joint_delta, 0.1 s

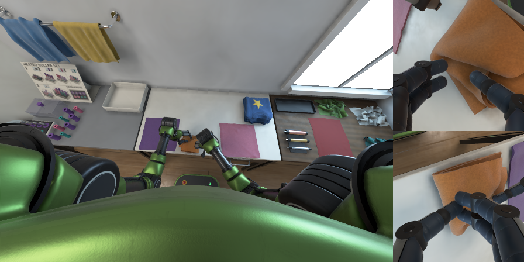R joints -37 -9 102 -13 -101 -44, 361 0 861, 13 41 -90, 14 89 43, 0, tips 0 -4 144, 12 4 146, -12 5 146. L joints -7 -4 91 5 -99 -57, 422 81 843, 11 -63 -77, -47 65 -60, 26, tips 0 22 145, 12 -21 146, -12 -21 147. Torso joints 748. Base. Head 3 66. Camera 92 3 1730, 41 2 -91, 5 -100 0

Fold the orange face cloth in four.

R473515463488533458500t500501500i500499500m500499500 L501502490503505497501t500500500i500500500m500499500 B500500500
